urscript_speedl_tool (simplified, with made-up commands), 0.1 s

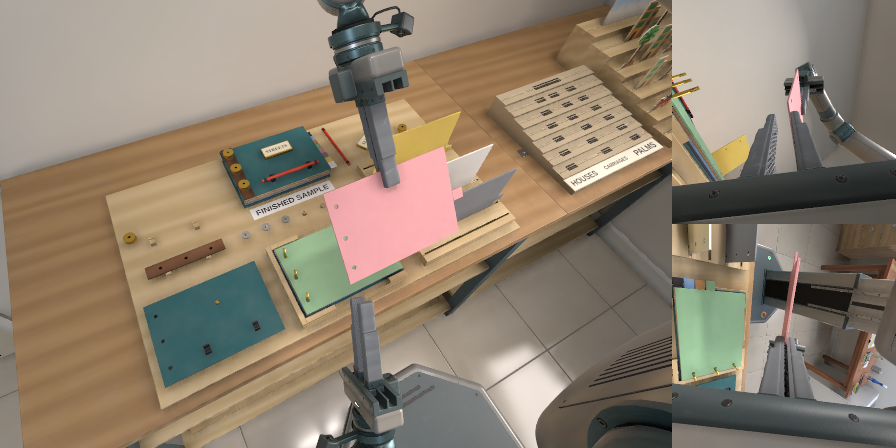R 102 418 349, 32 76 -57, 35 -66 -67, 2. L 74 555 198, -13 -58 80, 28 -80 -53, 20. Base. Camera 695, 5 84 53, 100 -6 0

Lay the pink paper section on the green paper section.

right: speedl(in_tool([-0.009, 0.003, 0.000, -0.03, -0.03, 0.02]), a=5)
right: rq_move(255)
left: speedl(in_tool([-0.003, 0.020, 0.042, -0.17, 0.00, 0.06]), a=5)
left: rq_move(216)
set_base([0.000, 0.000, 0.00])
